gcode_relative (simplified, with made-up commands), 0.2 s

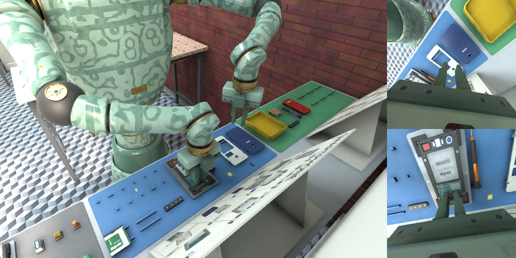R 484 5 26, 0 -1 -100, 0 100 -1, 12. L 434 204 112, 1 0 -100, 87 50 1, 20. Base. Camera 793 -236 542, -62 45 -64, 59 80 -1

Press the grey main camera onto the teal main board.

T1 G91 G1 X-0.9 Y-0.5 Z1.5
